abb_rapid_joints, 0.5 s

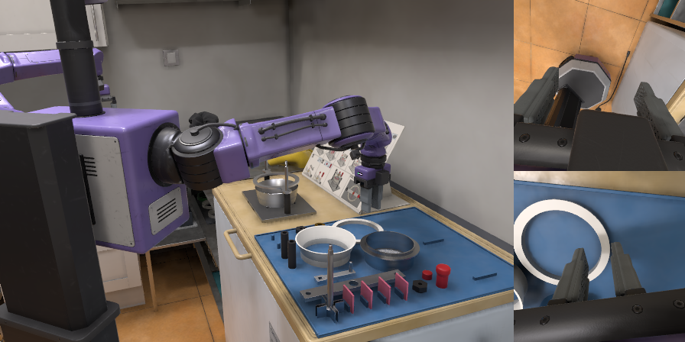R joints 111 58 46 69 87 84 -76, 555 -492 71, -1 0 -100, 82 -57 -1, 30. L joints 158 60 32 99 82 112 -148, 470 380 292, 0 0 -100, 70 -71 0, 94. Torso joints 688. Base. Camera -587 -645 567, 87 38 -32, 39 -92 -5
T_ROB_R: MoveAbsJ [110.9,58.1,45.7,68.9,86.8,83.7,-76.4], vmax, fine, tool0;
T_ROB_R: g_MoveTo 29.6;
T_ROB_L: MoveAbsJ [157.9,60.0,31.7,99.4,81.7,111.5,-147.9], vmax, fine, tool0;
T_ROB_L: g_MoveTo 94.0;
Set_torso [688.1];
Set_base [0.0,0.0,0.0];

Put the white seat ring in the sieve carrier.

T_ROB_R: MoveAbsJ [107.9,58.0,46.2,66.9,88.0,80.6,-74.7], vmax, fine, tool0;
T_ROB_L: MoveAbsJ [157.8,59.9,31.7,99.3,81.8,111.5,-147.9], vmax, fine, tool0;
